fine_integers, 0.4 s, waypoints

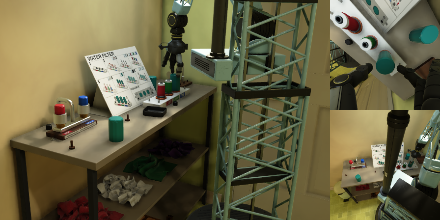R 531 195 996, 3 0 -100, 100 6 3, 65, tips 0 -46 176, 30 122 159, 0 43 178, -30 125 157. Camera -1373 762 1400, 92 -25 -30, -25 -97 3
53120,19534,99559,21421,22699,279,6534,0,-4559,17570,3034,12209,15934,0,4305,17789,-3034,12458,15689

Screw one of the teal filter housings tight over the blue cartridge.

53165,19521,99562,9622,29793,478,6642,0,-4614,17574,3034,12575,15578,0,4272,17788,-3034,12384,15733
